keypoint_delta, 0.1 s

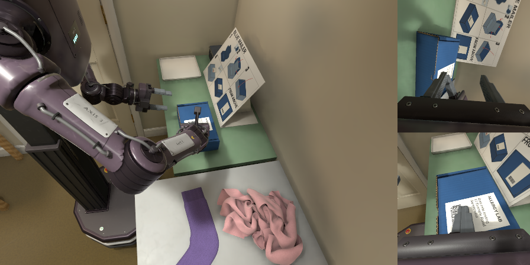R 14 771 632, -4 60 80, 100 0 6, 0. L -103 688 685, 93 32 19, 28 -94 18, 66. Base. Camera 855, 4 80 61, 100 -5 0

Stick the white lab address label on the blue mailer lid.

R483503496499503499499503499 L499497504501499501501499501 B500500500
